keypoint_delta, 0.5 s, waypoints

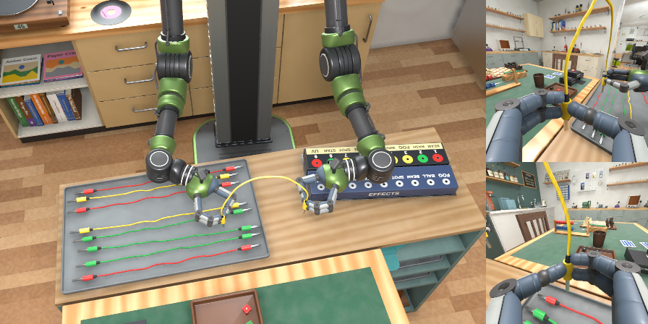R -54 1106 618, 54 14 -83, -83 -6 -55, 4, tips 0 -9 126, 12 12 131, -12 12 131. L 154 1075 644, -71 9 -69, -69 6 72, 3, tips 0 9 125, 12 -11 131, -12 -12 130. Base. Camera 1269, 0 81 59, 100 0 0

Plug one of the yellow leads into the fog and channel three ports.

R500500500496499497503500502t500512492i500486492m500488492 L500500500503499497496500503t500484488i500517490m500517489 B506501557
